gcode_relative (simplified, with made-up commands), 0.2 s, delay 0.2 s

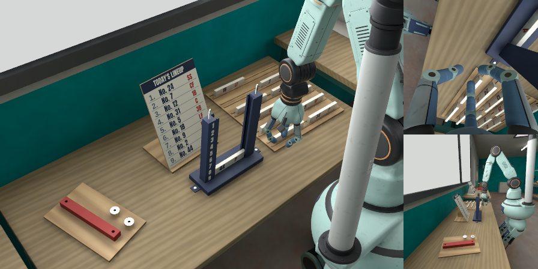R 282 -26 96, -1 1 -100, 100 1 -1, 33, tips 0 -25 147, 21 13 146, -21 12 147. Base. Camera -317 796 1036, 55 -47 -69, -62 -78 3

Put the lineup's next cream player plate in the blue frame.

G91 G1 X41.0 Y-19.6 Z-0.3 A0.5 B0.0 C-0.6 S33.0
